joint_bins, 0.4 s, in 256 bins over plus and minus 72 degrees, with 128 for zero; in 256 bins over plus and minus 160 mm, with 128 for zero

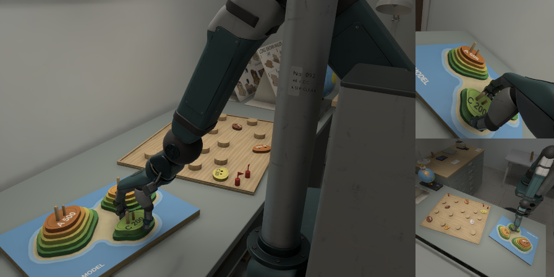R joints -91 35 120 -12 5, 35 526 45, -6 1 -100, 6 100 0, 50, tips 15 13 124, 21 78 126, 4 78 125. Torso joints 598. Base. Camera -468 69 541, 80 44 -40, 49 -87 3

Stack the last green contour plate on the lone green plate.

128 128 128 128 128 134 127 107 132 128 142 130 128 137 129 128 128 128 128
